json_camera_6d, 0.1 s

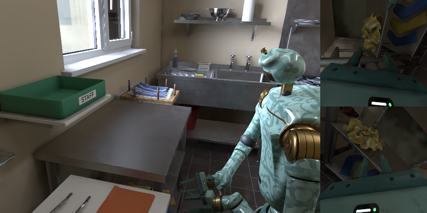R 127 427 1215, -98 21 3, -19 -92 34, 34. L 139 454 1062, -87 22 45, 33 93 19, 60. Base. Camera 1413, 3 -94 -34
{"right": {"position": [0.127, 0.427, 1.215], "rotation": [-0.100, -0.324, -0.941, -0.191, -0.922, 0.337], "gripper": 0.034}, "left": {"position": [0.139, 0.454, 1.062], "rotation": [0.376, -0.309, 0.873, 0.327, 0.926, 0.187], "gripper": 0.060}, "base": [0.000, 0.000, 0.000]}

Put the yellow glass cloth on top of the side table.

{"right": {"position": [0.112, 0.430, 1.220], "rotation": [-0.086, -0.439, -0.894, -0.168, -0.878, 0.448], "gripper": 0.034}, "left": {"position": [0.139, 0.454, 1.062], "rotation": [0.377, -0.309, 0.873, 0.327, 0.926, 0.187], "gripper": 0.060}, "base": [0.000, 0.000, 0.000]}
